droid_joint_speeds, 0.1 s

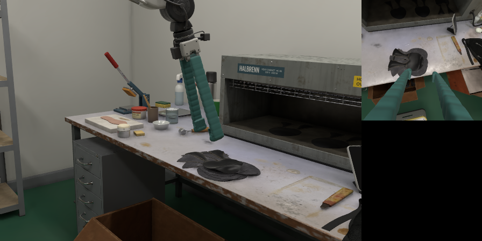R joints 20 10 101 2 51 -4, 800 -265 934, 28 -8 -96, -29 -96 0, 100. Torso joints 163. Camera -41 -1130 1244, 62 75 -23, 77 -64 2

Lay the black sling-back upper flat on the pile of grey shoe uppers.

done
